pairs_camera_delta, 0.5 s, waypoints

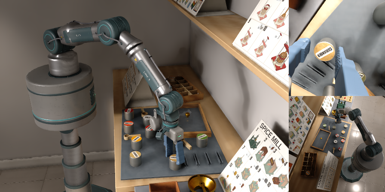R 109 247 1286, 3 89 45, -54 -36 76, 62. Base. Camera 847, -4 -90 -43

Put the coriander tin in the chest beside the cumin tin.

position x=+2 y=+8 z=+2 rotation rx=-0.1 ry=+0.0 rz=-0.1 grip=-42 | base forward=+0 left=+0 turn_left=+0.0
